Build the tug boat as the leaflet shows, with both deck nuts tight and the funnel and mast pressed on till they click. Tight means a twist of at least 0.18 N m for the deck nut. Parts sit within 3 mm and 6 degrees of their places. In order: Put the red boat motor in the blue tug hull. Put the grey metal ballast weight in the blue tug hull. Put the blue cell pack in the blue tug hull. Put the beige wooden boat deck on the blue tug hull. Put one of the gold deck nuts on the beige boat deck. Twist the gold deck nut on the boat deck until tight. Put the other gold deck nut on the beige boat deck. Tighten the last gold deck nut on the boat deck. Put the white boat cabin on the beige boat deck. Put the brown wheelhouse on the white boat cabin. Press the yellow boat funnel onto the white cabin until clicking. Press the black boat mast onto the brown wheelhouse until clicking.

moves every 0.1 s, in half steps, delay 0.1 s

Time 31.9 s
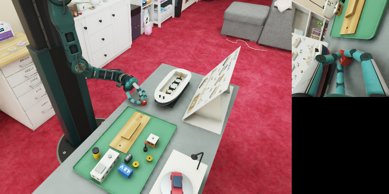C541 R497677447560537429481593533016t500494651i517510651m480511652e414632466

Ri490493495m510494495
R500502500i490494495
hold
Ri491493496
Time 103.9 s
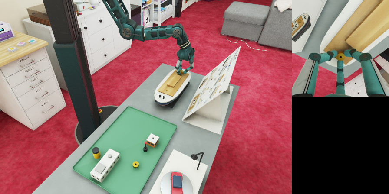C541 R556660492493600502406493535022t500482652i517510652m483510652e479605511

R499500498500580500500
R499500498500610500500
R499500498500616500500m512493494
R500500500500618500500
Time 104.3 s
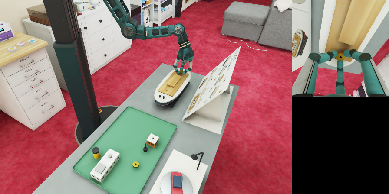C541 R556661492495600505434493574020t500482651i516509651m484509652e481604513

R498500501500618500500
R498498501498618501500
R500500500498616501500
R501500502500616500500
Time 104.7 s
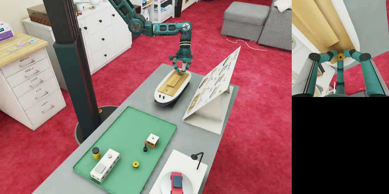C541 R555661492501600507514493599020t500482651i516509651m484509652e492598514

R500498503500618500500
R501498502501618502500
R501500502503616500500
R501498502502616499500
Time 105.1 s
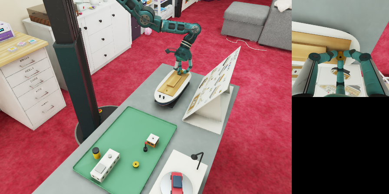C541 R555661492506600503584493554020t500482651i516509651m484509652e504586510

R501498502500618500500
R501500502500618500500
R501498502502618499500
R501498502502616499500
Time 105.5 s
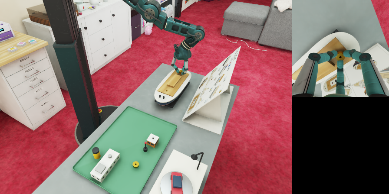C541 R555661492506600497595493471020t500482651i516509651m484509652e508579503

R503500500502616499500
R503500500502618499500
R503500500502618499500
R503500500502618499500i490494495m512492494
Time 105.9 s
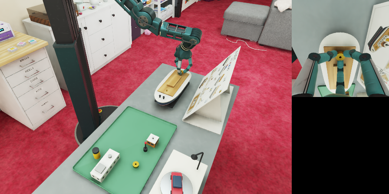C541 R555661492502600493540493409020t500482651i516509651m484509652e500588500

R502500499500618497500
R502500499499616498500m512492493
R502500499500616500500
R502500499500618500500m512492493
